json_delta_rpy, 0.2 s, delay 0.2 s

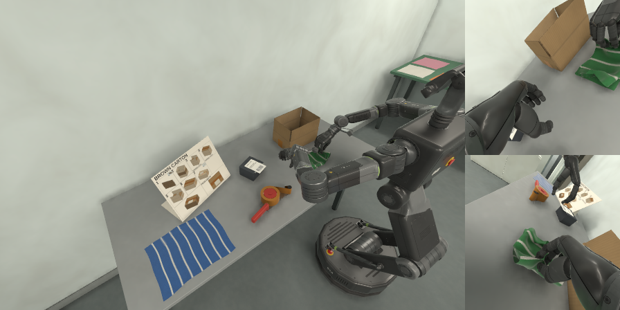R 452 35 858, 1 11 -99, 9 99 11, 0, tips 16 46 121, 28 54 125, 4 56 125, -13 51 122, -28 53 109. L 436 331 933, 8 -3 -100, -94 34 -9, 44, tips 15 -18 124, 21 -77 125, 4 -76 125, -13 -77 121, -28 -79 109. Base. Camera -254 1032 1876, 67 -33 -67, -50 -86 -8

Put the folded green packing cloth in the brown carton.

{"right": {"position": {"x": 0.8, "y": 8.5, "z": 13.9}, "rotation": {"roll": 0.0, "pitch": 0.0, "yaw": 0.3}}}
